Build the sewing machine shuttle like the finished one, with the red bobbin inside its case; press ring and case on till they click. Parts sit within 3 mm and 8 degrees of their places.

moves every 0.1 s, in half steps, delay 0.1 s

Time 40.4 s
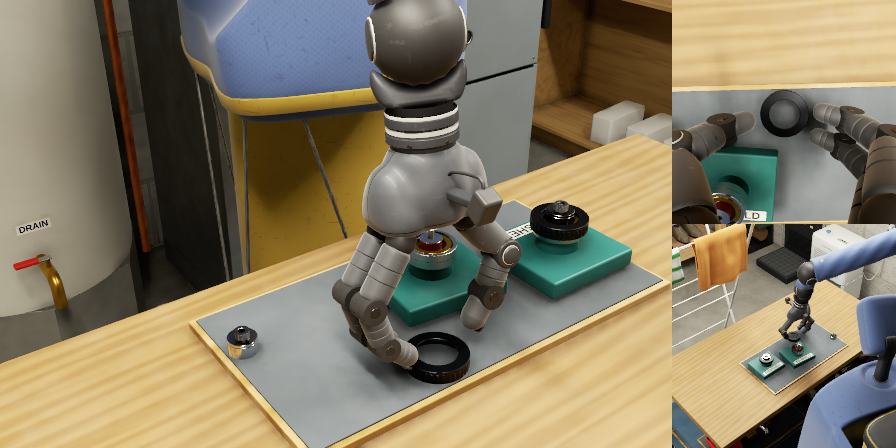C530 R520617405505599491412500452061t500458667i515541669m485541669e419482434

R505516496513500507500t500501499i500500499
R500514500
R501510502t500502497i500498497m500497497
R501506502t500502500i500498500m500498499
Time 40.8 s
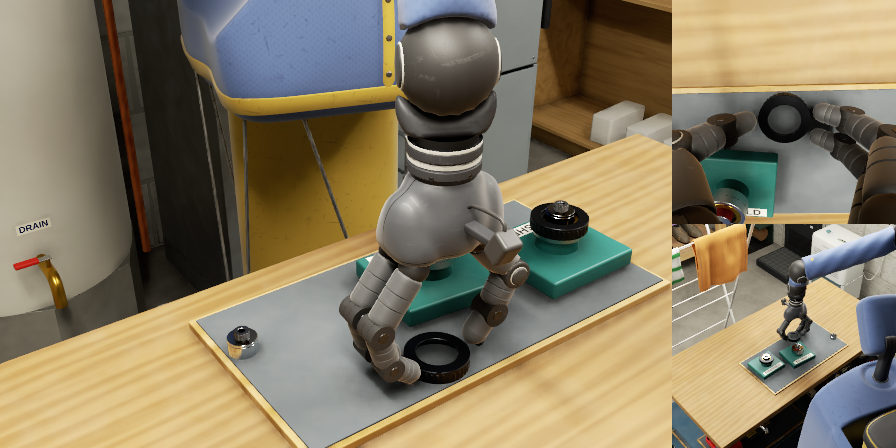C530 R521621404500600500412500452058t500459666i515540668m485540668e427485432

R501504502t500501499i500497495m500497495
R501504502t500503497i500500499m500501500
R502504503t500501501i500499500m500499500
Rt500503501i500498501m500497501
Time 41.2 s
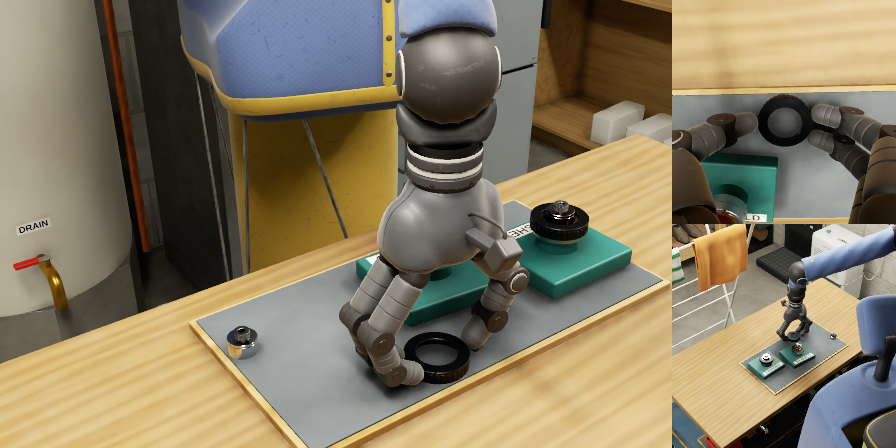C530 R521622404500600500412500452054t500461664i515538665m485538666e427485431

R500502503t500504502i500495500m500495500
hold
Rt500504498i500495497m500496497
hold
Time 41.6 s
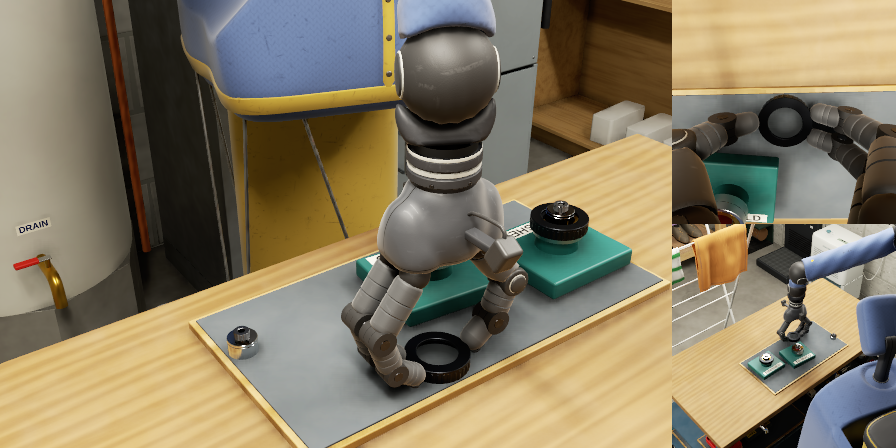C530 R521622404501600500412501452052t500462666i515537666m485537666e427486431

Rm500497498
Rt500505498
hold
R500498503
